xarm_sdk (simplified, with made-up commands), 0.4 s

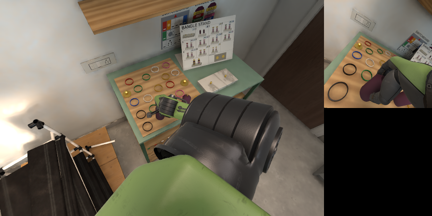R 348 -355 135, 0 0 -100, 79 -61 0, 43, tips 15 17 124, 22 75 126, 3 75 126, -12 67 122. Base. Head -51 59. Camera 92 -53 820, 32 -40 -86, -78 -62 0
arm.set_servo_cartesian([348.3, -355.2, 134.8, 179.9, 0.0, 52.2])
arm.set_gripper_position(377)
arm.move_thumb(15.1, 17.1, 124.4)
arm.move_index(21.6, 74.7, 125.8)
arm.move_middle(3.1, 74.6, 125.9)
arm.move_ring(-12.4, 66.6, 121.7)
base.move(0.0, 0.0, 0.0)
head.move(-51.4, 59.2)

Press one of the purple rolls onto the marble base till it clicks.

arm.set_servo_cartesian([348.5, -355.0, 134.8, 180.0, 0.0, 52.3])
arm.set_gripper_position(245)
arm.move_thumb(17.0, 50.4, 114.5)
arm.move_index(19.9, 53.1, 119.8)
arm.move_middle(4.0, 60.6, 121.9)
arm.move_ring(-12.4, 66.5, 121.8)
base.move(0.0, 0.0, -1.1)
